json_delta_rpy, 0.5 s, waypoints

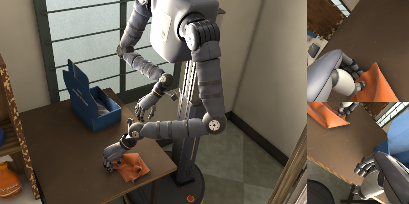R 177 27 59, 2 -4 -100, 99 12 2, 26, tips 15 26 124, 21 67 125, 4 68 125, -12 67 122, -28 70 109. L 419 214 16, 0 4 -100, -97 26 1, 10, tips 14 -28 124, 21 -54 126, 4 -53 126, -12 -56 122, -28 -59 109. Base. Camera 711 1093 1086, -37 -70 -61, -90 42 7

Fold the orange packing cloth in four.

{"right": {"position": {"x": 0.7, "y": 0.8, "z": -0.3}, "rotation": {"roll": 0.3, "pitch": 0.3, "yaw": 0.0}, "thumb": {"thumb_x": 0.2, "thumb_y": -0.8, "thumb_z": 0.0}, "index": {"index_x": 0.4, "index_y": -0.8, "index_z": 0.5}, "middle": {"middle_x": 0.1, "middle_y": -0.2, "middle_z": -0.1}, "ring": {"ring_x": -0.7, "ring_y": -0.2, "ring_z": -0.1}, "little": {"little_x": -0.2, "little_y": 0.2, "little_z": -0.6}}, "left": {"position": {"x": 0.0, "y": 0.9, "z": -5.3}, "rotation": {"roll": 0.0, "pitch": 0.4, "yaw": -0.1}, "grip": 0.00, "thumb": {"thumb_x": 3.1, "thumb_y": -17.1, "thumb_z": -4.0}, "index": {"index_x": -0.9, "index_y": 12.0, "index_z": -3.7}, "middle": {"middle_x": -0.1, "middle_y": 8.0, "middle_z": -2.4}, "ring": {"ring_x": 0.0, "ring_y": 9.2, "ring_z": 0.1}, "little": {"little_x": -0.1, "little_y": 9.4, "little_z": 0.1}}}
